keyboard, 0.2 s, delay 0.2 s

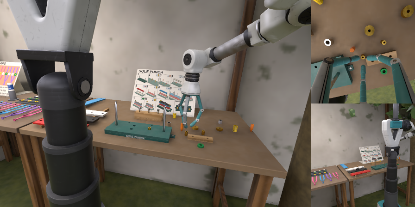R 158 294 661, 0 100 0, 53 0 -85, 24, tips 0 -18 199, 16 9 199, -16 9 200. Base. Camera 351, 1 29 96, 100 -4 0

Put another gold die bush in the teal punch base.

> d1
